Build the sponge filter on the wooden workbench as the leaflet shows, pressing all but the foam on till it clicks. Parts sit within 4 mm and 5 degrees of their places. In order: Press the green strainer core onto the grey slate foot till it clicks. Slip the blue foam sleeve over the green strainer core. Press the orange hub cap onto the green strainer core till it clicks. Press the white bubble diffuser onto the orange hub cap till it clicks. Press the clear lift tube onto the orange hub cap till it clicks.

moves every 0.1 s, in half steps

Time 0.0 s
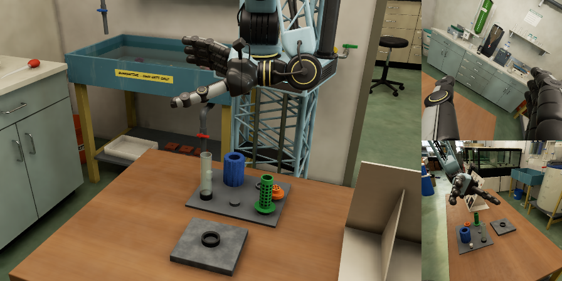C527 R482575478402507516512457590152t500408676i530590678m500590678r470590678e529469521

hold
Ri500503499r500503499
Ri500513494r500513494
Ri500520490r500520490
Ri500528482r500528482
Ri500522485r500522485
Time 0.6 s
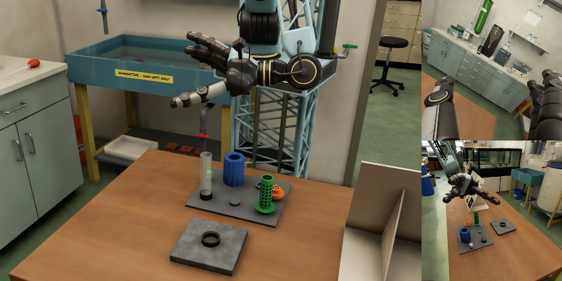C527 R482575478402507516512457590152t500407676i530613666m500590678r470613666e529469521

Ri500515489r500515489
Ri500508494r500508494
hold
hold
R509506496497498496500t500504500m500497500
R525516489496496491500t500507500m500493500
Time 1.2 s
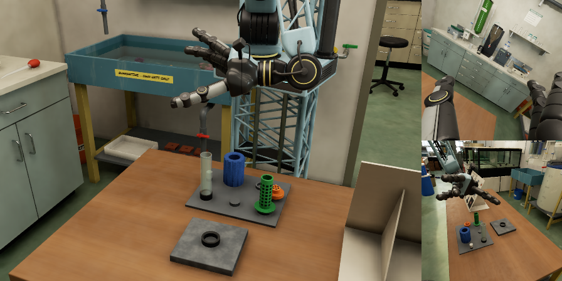C527 R483575478402508516511457590152t500408676i530625657m500590678r470625657e530469521

R542526478494494483500t500510500m500490500
R555536471490490476500t500511500m500489500
R565542465489488471500t500510499m500490499
R571546464488488468500t500508499m500490499
R575548459486486467500t500506499m500490499
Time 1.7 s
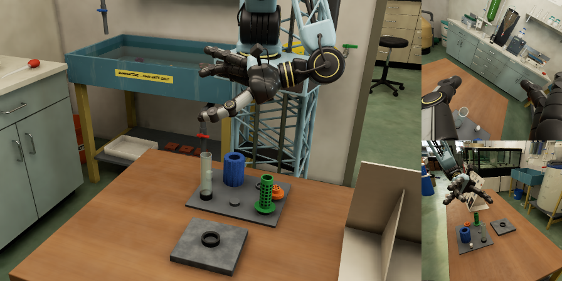C527 R497585470404529506496465593126t500423676i530625657m500573678r470625657e532468521

R575550459485486466500t500506500m500489500
R574550461487486465500t500507500m500489500
R574550461487486465500t500508500m500488500e491498504
R573550460487486465500t500508500m500488500
R573550460485486464500t500509500m500488500
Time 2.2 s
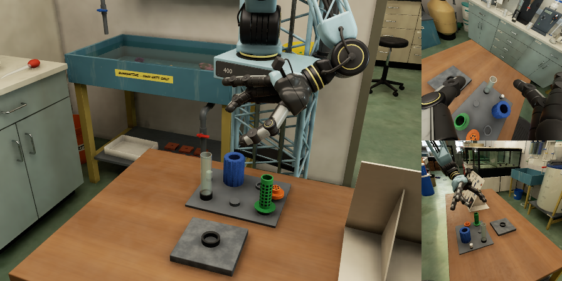C527 R517598459416554491477480595101t500432676i530625657m500556678r470625657e532468521

R569546463486488467500t500509500m500488500
R559542469489488471500t500509500m500488500
R546534475492490477500t500509500m500488500
R534524480494492483500t500509500m500495500
R521514487495494488500t500509500m500495500
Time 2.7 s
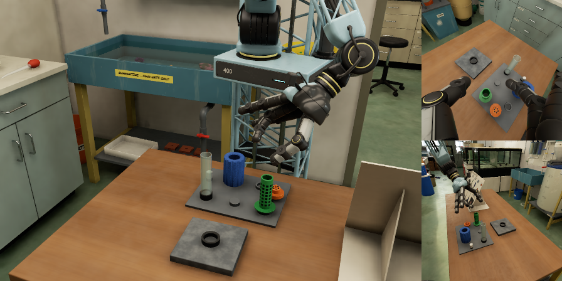C527 R531608452430569479466494594075t500443676i530625657m500541678r470625657e532469520

R507506495t500510500
Rt500511500
R499500502t500511500
Rt500506499i500498502m500489498r500498502
Rt500501500i500499500m500499500r500499500
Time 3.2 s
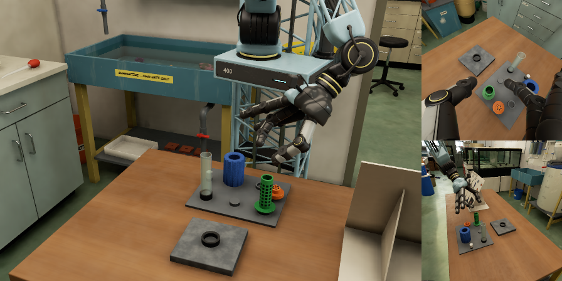C527 R533609450433571477464497593055t500457676i530625657m500536678r470625657e532469520

R502508501t500502500m500498501
R506522501499500497500t500505500i500501499m500500501r500501499
R507542499t500505500i500503497r500503497
R503554499t500505500
R500562500t500502500
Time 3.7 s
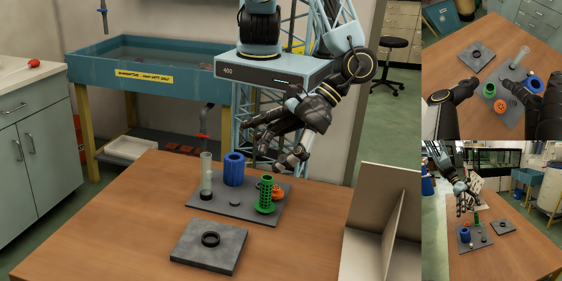C527 R534615450434571476464498593049t500461676i530621660m500533678r470621660e532473515

R500564500t500505499i500502498m500491498r500502498e499542453
R502558501t500502500i500504496m500499500r500504496
R500550500t500503500m500497500
R500538500500500500500i500503497m500504501r500503497
R499528502t500501500
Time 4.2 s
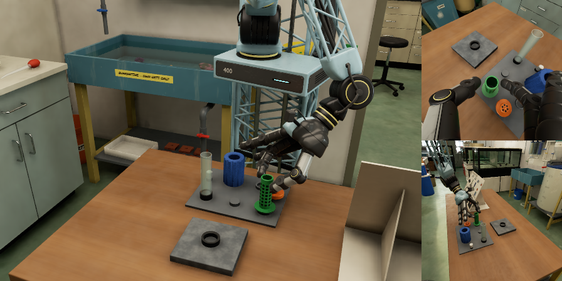C527 R534631450434571477464497593041t500465676i530619662m500529678r470619662e533483506

R500516500i500503497r500503497
R499506502i500503497m500502500r500503497
Ri500503497r500503497
Ri500503497r500503497
Ri500508493r500508493
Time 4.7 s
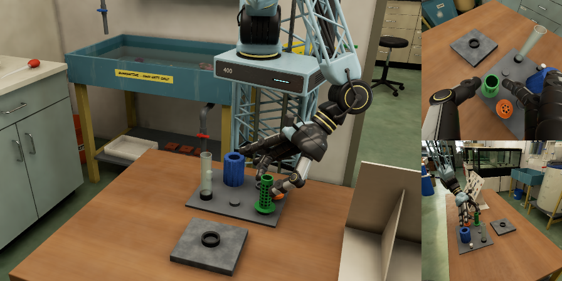C527 R534633450434571477464498593044t500465676i530616664m500532678r470616664e533484504

Rt500503500m500496500
Rt500505500m500495500
R500500500
Rt500504500m500495500
Rt500504500m500495500
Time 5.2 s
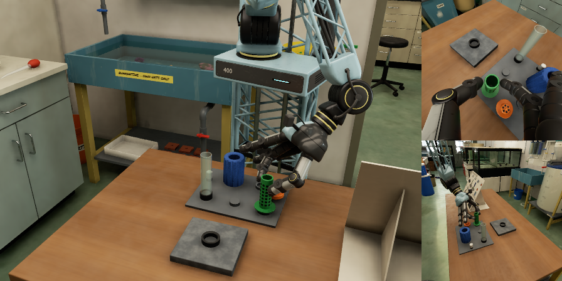C527 R534633450434571477464498593034t500470676i530622660m500528678r470621660e533484504

Rt500504500m500495500
Rt500504500m500495500
Rt500504500m500495500
Rt500499500m500499500
Rt500509497i500501499m500485494r500501499
Rt500518493i500497502m500471487r500498502
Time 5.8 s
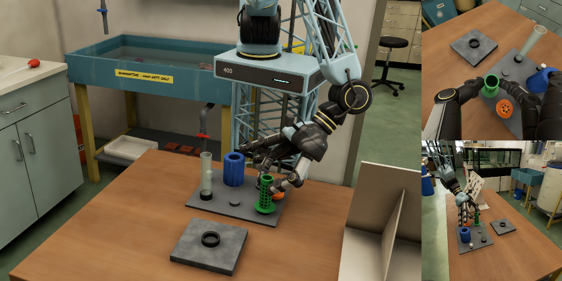C527 R534633450434571477464498593025t500473676i530622660m500522678r470621660e533484504

Rt500525489i500494505m500463481r500494505
R500486500i500493506m500465483r500492506
R500464500t500525490i500494504r500491506
R489446491500498500500i500495503r500493505
R472442475500494500500i500496503r500492505
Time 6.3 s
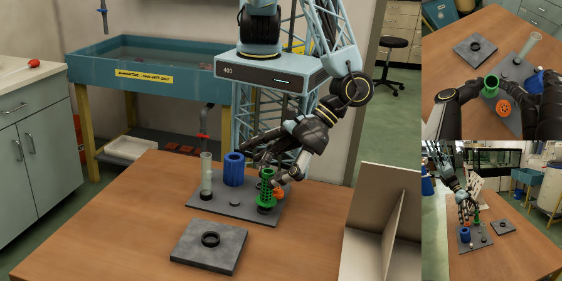C527 R533627450434571476464498593022t500475675i530610669m500520677r470611668e532480508

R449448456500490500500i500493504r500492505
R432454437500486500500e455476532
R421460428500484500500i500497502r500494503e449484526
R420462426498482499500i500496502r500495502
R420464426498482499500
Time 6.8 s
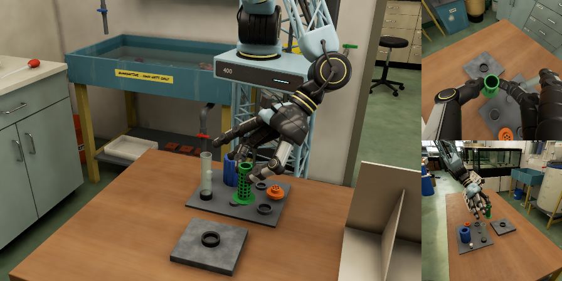C527 R516615434437572469453497588022t500475675i530605672m500521677r470601674e522474516

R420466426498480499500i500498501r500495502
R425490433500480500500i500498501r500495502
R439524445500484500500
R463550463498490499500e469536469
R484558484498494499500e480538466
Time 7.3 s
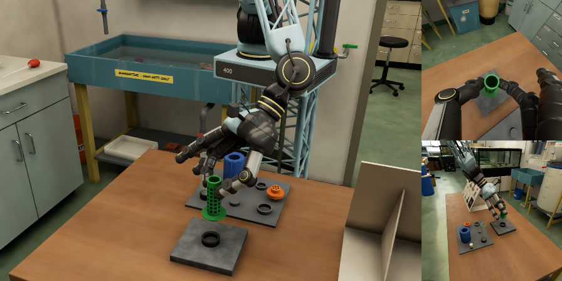C527 R500616419442572461441497581022t500475675i530600674m500521677r470595676e513477515

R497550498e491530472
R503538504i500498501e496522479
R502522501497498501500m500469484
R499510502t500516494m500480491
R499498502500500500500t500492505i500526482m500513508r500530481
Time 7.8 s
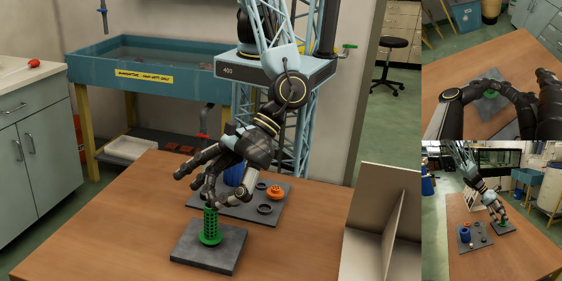C527 R499624419443571459440498580000t500486671i530598675m500503671r470595676e512482511

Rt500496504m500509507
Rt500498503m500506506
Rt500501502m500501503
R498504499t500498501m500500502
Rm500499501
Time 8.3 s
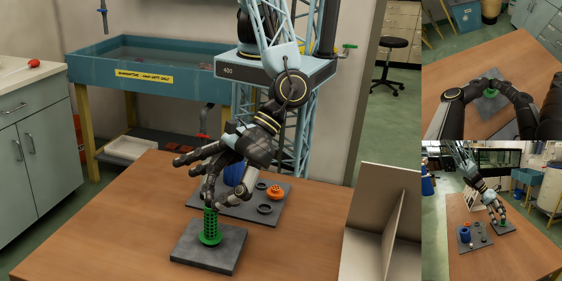C527 R500623419443571459440498580001t500483676i530624657m500507677r470624657e512481511

R497502501t500494500m500504501
R499496502t500489501m500515502
Rt500485501m500524501
Rt500487500m500526501
Rm500525501
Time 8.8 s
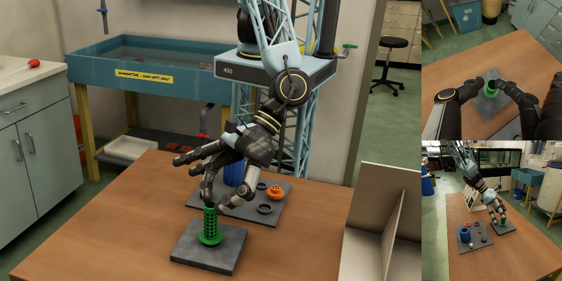C527 R500623418443571459440498580025t500470676i530624657m500518676r470624657e512481511

Rm500523502
R497506501500502500500m500507501
R496512503502506501500t500499500m500498500
R497522501
R500526500m500496500
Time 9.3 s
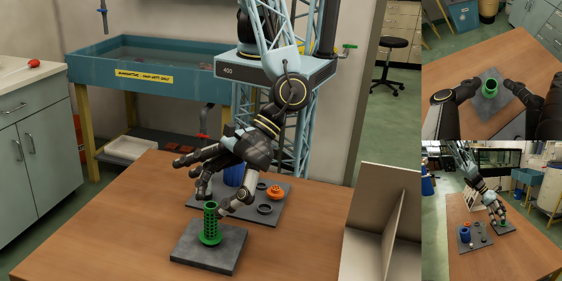C527 R499625419442572461442497582045t500466676i530624657m500535678r470624657e512483509

R500524500
R499520502
R499512502
hold
R500500500
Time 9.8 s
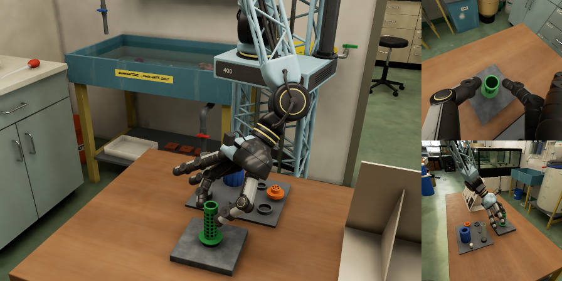C527 R499630419442571461442497582044t500466676i530624657m500533678r470624657e512486507

hold
R500500500t500501500m500499500
R502498501t500504500m500495500
R503498502t500505500
Rt500505500m500495500
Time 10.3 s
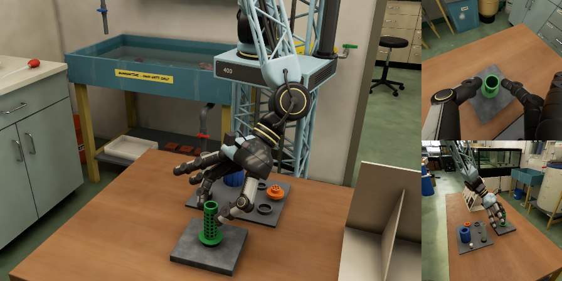C527 R499630419442571461442497581038t500468676i530624657m500529678r470624657e512486507

Rt500505500m500495500
Rt500505500m500495500
Rt500505500m500495500
Rt500505500m500495500
Rt500501500m500499500
R499502502t500507498i500499501m500488496r500499501
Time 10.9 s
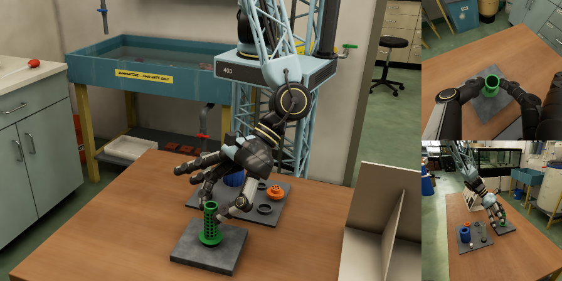C527 R499630419442571461442497581026t500474676i530624657m500524679r470624657e512486507

R499506502t500517494i500495504m500474489r500495504
R500508500t500525489i500491507m500462481r500492507
R500510500i500492507m500464482r500492506
R500512500t500525489i500492506m500463482r500492506
R499514502i500492506r500492506
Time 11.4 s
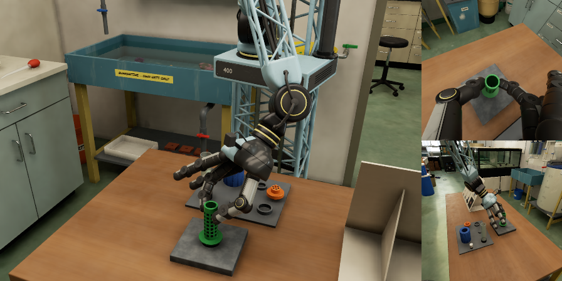C527 R499630419441571461442497581022t500476675i530616665m500522677r470615665e512486506

R500500500t500524490i500492505r500492505
Ri500492505r500492505
Ri500492505r500492505
Ri500492505r500492505
hold
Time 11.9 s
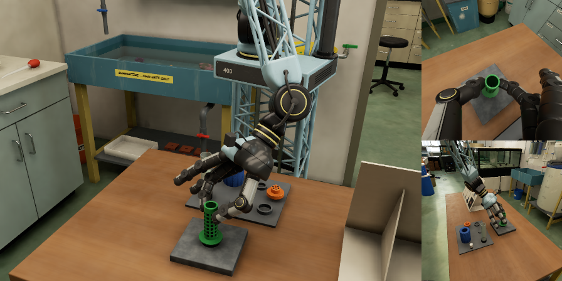C527 R499630419442571461442497582022t500476675i530603673m500522677r470604672e513486507

hold
R499500502t500512496i500500499m500480493r500500499
Rt500501500i500503498m500499500r500503498
Rt500499500m500501500
R500500500
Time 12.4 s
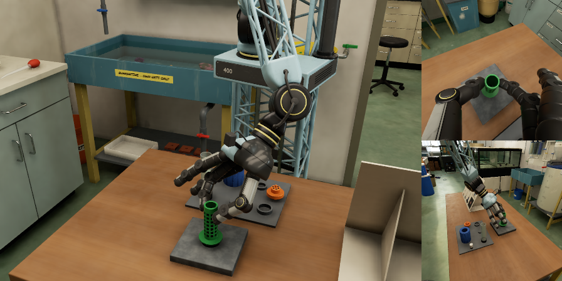C527 R499630419442571461442497581024t500475676i530602673m500523678r470602673e513486507

Rt500500499i500501500
Rt500500499m500501500
Rt500496500i500501499m500505500r500502499
R499496502t500490500i500510493m500510500r500511493
R501478503t500486500i500513491m500512500r500516489
R505454503500502500500t500486500i500516489m500512500r500515489
R507430504t500487500i500512491m500511500r500511491
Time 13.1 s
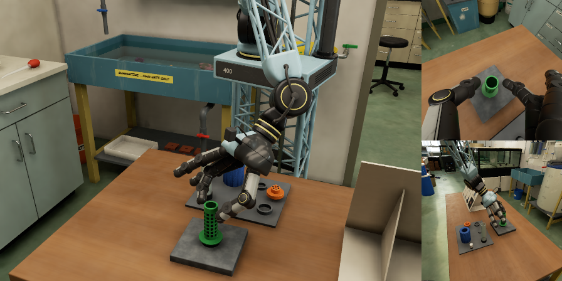C527 R500626419441571462442497582050t500462675i530616664m500536678r470617664e513483509

R510416508500504500500t500488500i500508493m500511500r500507494
R509408521500504500500t500488500i500504496m500512500r500505496e508442559
R515410538501506498500t500491500i500505496m500510500
R519438565501510498500i500503497
R524472589501516498500i500505496
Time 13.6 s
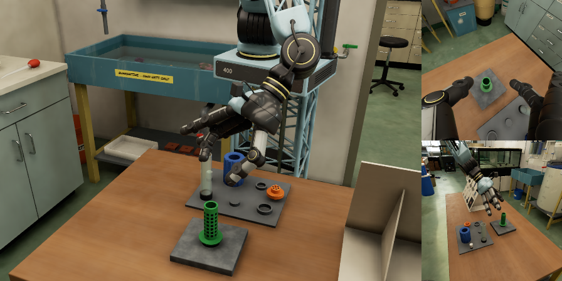C527 R503605427440572464446498584079t500448675i530623659m500550678r470625657e517468524

R523506602501518498500i500502498
R520524603501516498500
R518532604501514498500e512490511
R520532603500514500500e511492509
R520534603503516499500
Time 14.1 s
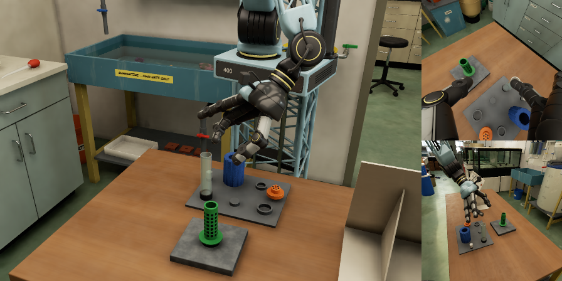C527 R509609453437572471457499590081t500447675i530625657m500551678r470625657e522463530

R522534604503516499500
R520536603503516499500
R520536600501516498500
R518538588501514498500
R514540570
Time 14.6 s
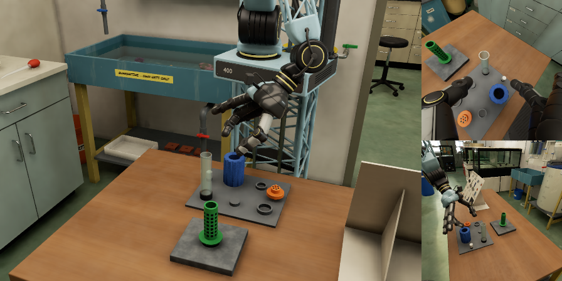C527 R514618478435573479469500595081t500447675i530625657m500551678r470625657e526463530

R509542542503506499500
R504538518
R500524504
hold
hold
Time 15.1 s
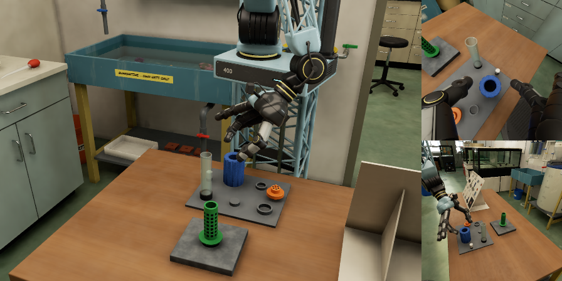C527 R515626484435574482472499596081t500447675i530625657m500551678r470625657e526467524

hold
R501518498t500502500m500498500
R501534498t500501500m500499500e491530463
R499546497t500507500i500498502m500489499r500498501
R499546497t500502500i500500501m500499500r500500499
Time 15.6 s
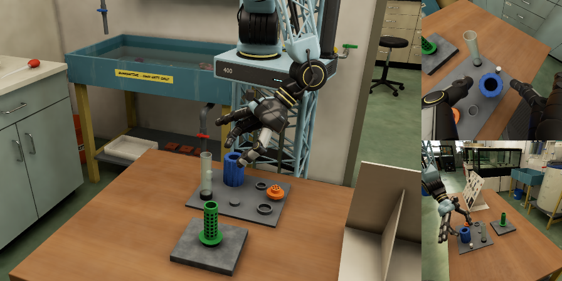C527 R515631484435574482472498596077t500449675i530625657m500549678r470624658e525472518

R501538498m500498500r500501499
R503526499t500501501
R500514500i500501499
R499504502t500501500
hold
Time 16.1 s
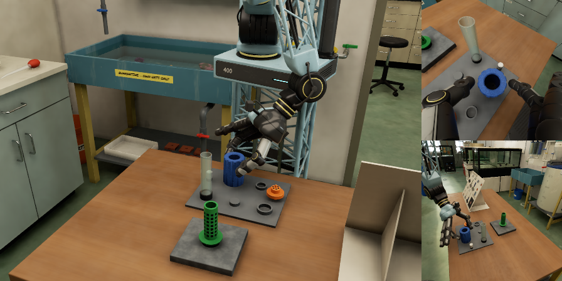C527 R516637483435574482472499596072t500451676i530623659m500547678r470625656e525477512

hold
Rt500502500m500498500
Rt500505500m500495500
hold
Rt500505500m500495500
Rt500505500m500495500
Rt500505500m500495500
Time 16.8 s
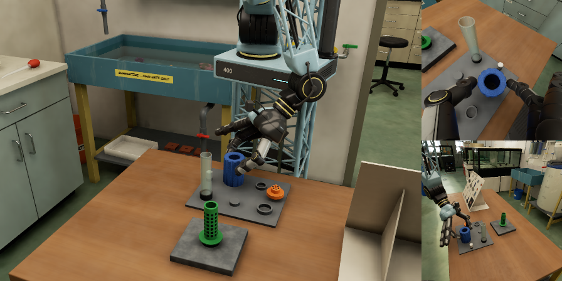C527 R516637483435574482472499596061t500457676i530623658m500541678r470625656e525477512

Rt500505500m500495500
Rt500505500m500495500
R500496500t500501500m500499500
R500478500t500509498i500499500m500485497r500496504
R502458497502498501500t500519495i500496503m500470491r500493506
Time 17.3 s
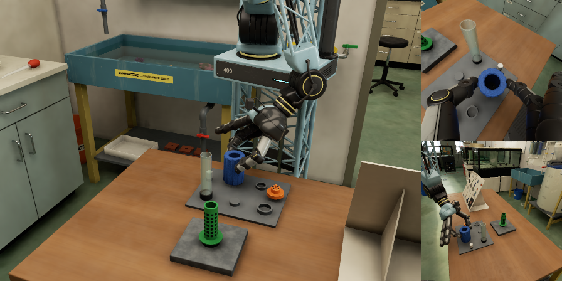C527 R516635483435574482472499596053t500461676i530621660m500537678r470624658e525476513

R505442478500496500500t500526492i500493506m500460486r500493506
R512440454500492500500i500493505m500462486r500492506
R519446426500488500500t500527492i500494504m500461486r500492506
R524454408500486500500i500495504r500492506
R522456398500484500500i500492505r500492505e494494510
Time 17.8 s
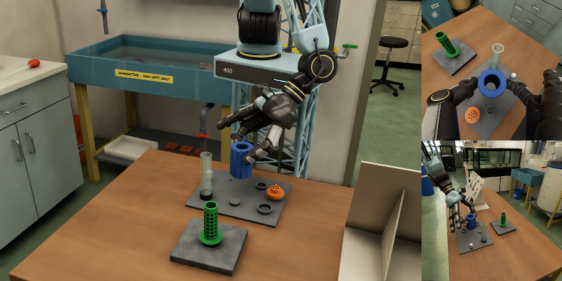C527 R519622470436574477464498593051t500462675i530611668m500536677r470613666e527467523

R519456396500482500500i500492505r500492505
R505454397500480500500i500495503r500492505
R490452398498480499500i500496502r500492505
R469452403498480499500i500497502r500492504
R453454407498480499500
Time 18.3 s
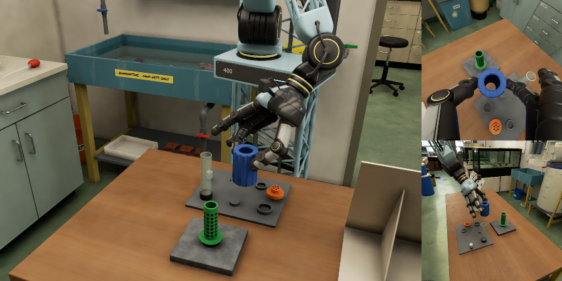C527 R517609441441574467448497585051t500462675i530602673m500536677r470599674e523466525

R439454413497480501500i500497501
R431456418497482501500i500499500r500496501e461496517
R430462424498482499500
R437476433498482499500i500497501
R456504452
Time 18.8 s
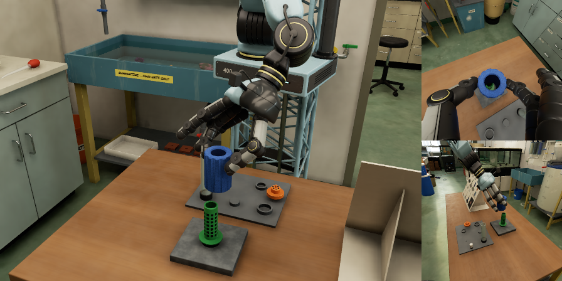C527 R501600421447574458436497576051t500462675i530599675m500536677r470594676e515466528

R475530475497494501500
R490538490i500496501
R497530498
R499514502
hold
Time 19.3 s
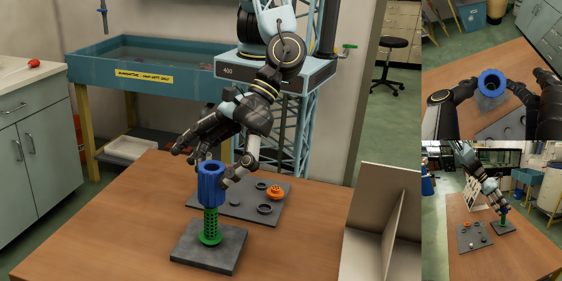C527 R499607419447573457435498576051t500462675i530594676m500536677r470594676e512470524

hold
hold
R498506499503500499500
R499512497
R499520497
R500522500
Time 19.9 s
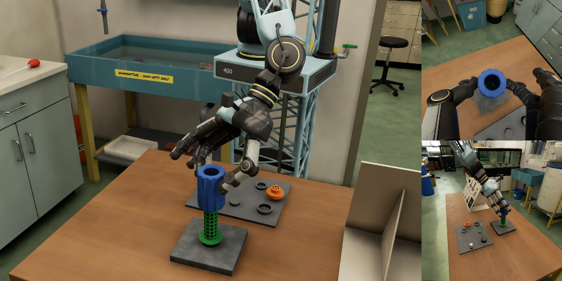C527 R499610419448574458435497576051t500462675i530594676m500536677r470594676e512472522

R499524502
R500524500
R500532500
R500538500
R499546502e488528473
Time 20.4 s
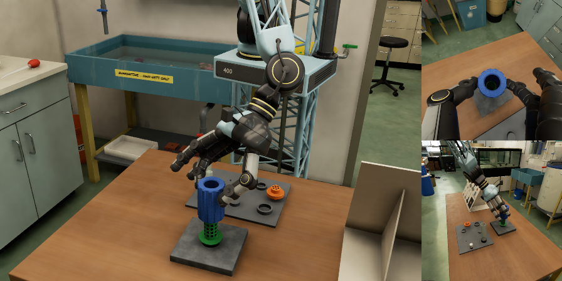C527 R499618419448574458435497576051t500462675i530594676m500536677r470594676e512476517

R499550502
R499550502
R500546500
R500536500
R500528500
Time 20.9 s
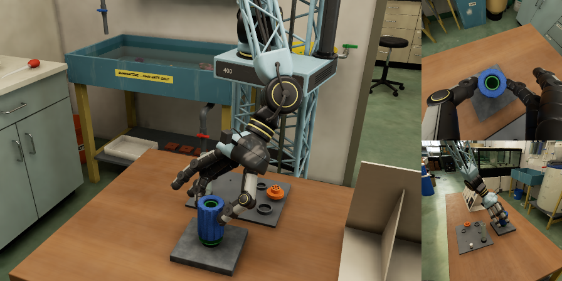C527 R499629419448574458435497576051t500462675i530594676m500536677r470594676e510483510

R500518500
R500514500
R500508500
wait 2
R500504500t500520495m500469491
Rt500507499m500489498
R500502500t500499500m500500501
Rm500501500
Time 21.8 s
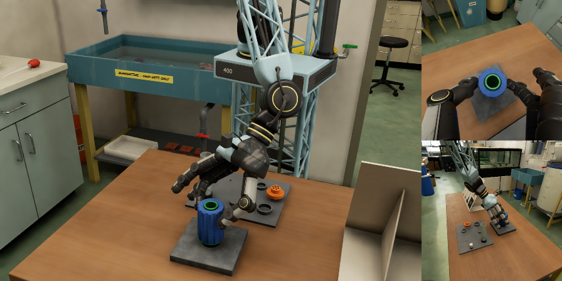C527 R499631419448574457435497576054t500461675i530594676m500538678r470594676e510484509

Rt500499500
Rt500499500
Rt500497500i500504498m500502500r500504498
R500496500t500492500i500512494m500506500r500512494
R506480506t500488500i500516491m500511500r500516491
R518462512i500521488r500521488
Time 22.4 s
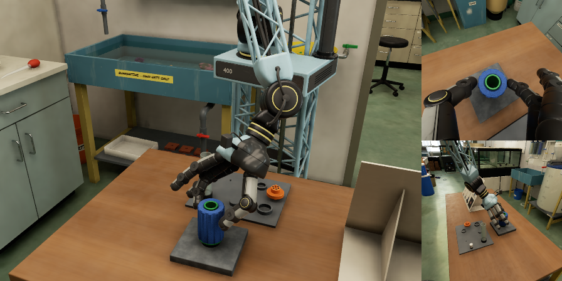C527 R499630419448574458435497576066t500454675i530603671m500544678r470604671e510484510

R543462522502508501500t500494500m500506500r500514491e522476514
R566478525502516501500i500511492r500512492
R588502526500524500500i500508494r500507494
R602516531499528502500r500506495
R606522541501532503500
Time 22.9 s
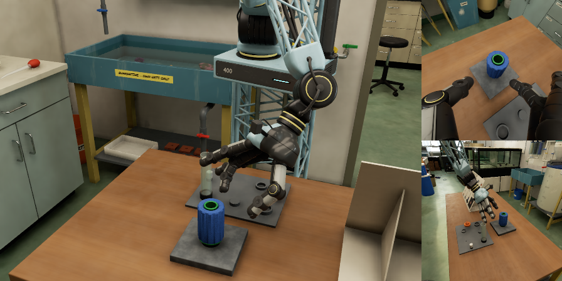C527 R514626425443574464444498583077t500449675i530622660m500549678r470622659e520482508

R601524549501534503500r500502498e561534461
R587526567499534502500i500501499e552530467
R571526583499536502500
R554524596501534503500
R539522602502532501500
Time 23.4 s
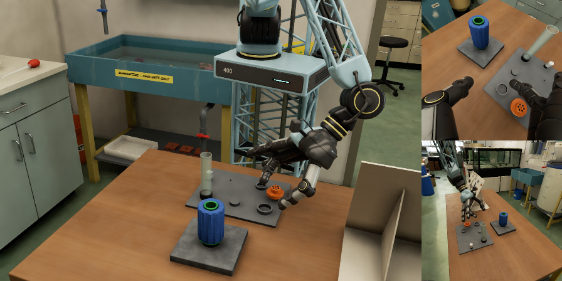C527 R536632441434573481471498596077t500449675i530625657m500550678r470624657e534488501

R524520596502528501500
R516516582502524501500
R513514562502520501500e506508494
R510510547502514501500
R503506527502508501500
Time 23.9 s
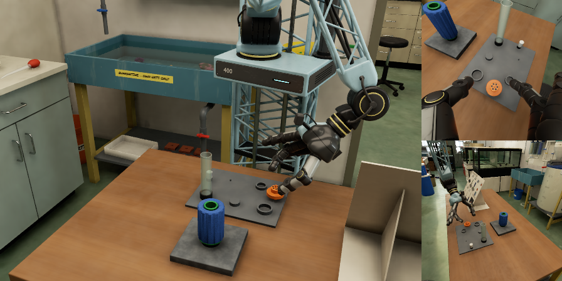C527 R542636463431572496492498600077t500449675i530625657m500550678r470625657e538489501

R501502510
hold
hold
R499516502t500502500m500498500
R499534502498502499500t500505500m500495500
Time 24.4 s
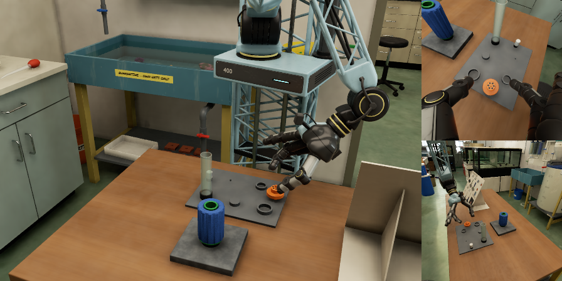C527 R543638464431572497493497600077t500449675i530625657m500549678r470625657e538490500

R500546500
R498546499t500505500m500495500
R499538502t500505500m500495500
R500526500t500502500
R500512500t500510499i500495504m500484497r500496504
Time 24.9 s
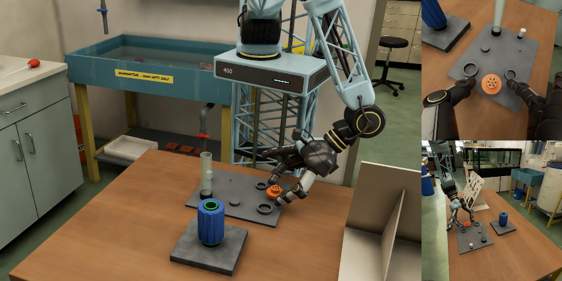C527 R542648464431572497494498600064t500455675i530625657m500542678r470625657e540497494

Rt500502500i500499500m500498500r500501500
Rt500507500i500498501m500491499r500498502
Rt500498501i500503498m500506502r500501499
Rt500501501m500500501
Rt500503501m500497501
